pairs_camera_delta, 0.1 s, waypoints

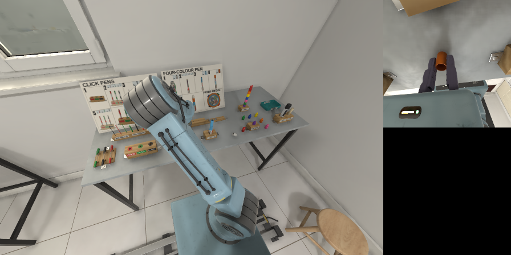R -32 46 758, 1 68 73, 96 -21 18, 20. Camera 610, 0 -68 -73

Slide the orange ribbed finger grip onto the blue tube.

position x=+0 y=+0 z=+0 rotation rx=+0.0 ry=+0.1 rz=+0.1 grip=-20
